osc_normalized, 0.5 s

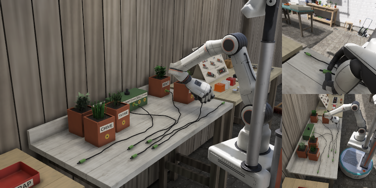R 517 -92 900, 19 -40 -90, -87 -50 4, 0, tips 25 50 154, 26 79 157, 10 63 90, -14 60 80, -31 59 73. Base. Camera -813 1206 1573, 80 -50 -33, -53 -85 0

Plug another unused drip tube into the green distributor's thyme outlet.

[0.265, 0.406, 0.071, 0.015, -0.006, 0.555, 1.00, 0.001, 0.019, -0.007, 0.000, -0.013, -0.007, 0.000, 0.000, 0.000, 0.000, 0.000, 0.000, 0.000, 0.000, 0.000, 0.000, 0.000, 0.000]
